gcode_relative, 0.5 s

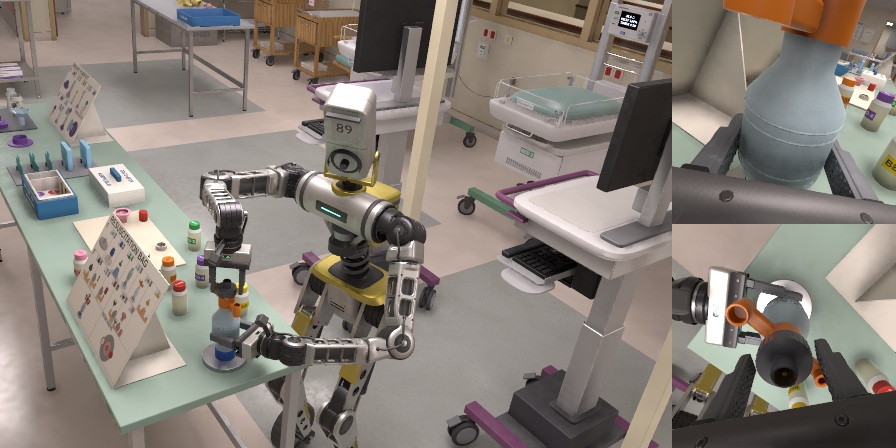R 502 0 226, 0 0 -100, 65 -76 0, 59. L 504 -6 94, 24 -97 -9, -97 -24 0, 70. Base. Camera 1434 1037 1159, -70 -54 -46, -65 76 10

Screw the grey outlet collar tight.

T1 G91 G1 X0.0 Y0.0 Z0.0 A0.0 B0.0 C56.3 S58.9
T2 G91 G1 X0.0 Y0.0 Z0.0 A0.0 B0.0 C0.0 S60.4
